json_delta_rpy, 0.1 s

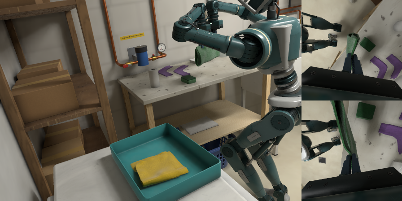R 398 -95 1122, 0 1 -100, 100 -1 0, 5. L 397 54 1119, 1 -1 -100, 100 0 1, 6. Base. Camera -375 1271 1390, 67 -64 -38, -72 -68 -14

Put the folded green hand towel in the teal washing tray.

{"right": {"grip": 0.00}, "left": {"grip": 0.04}, "base": {"forward": -6.9, "left": 12.7, "turn_left": 3.5}}
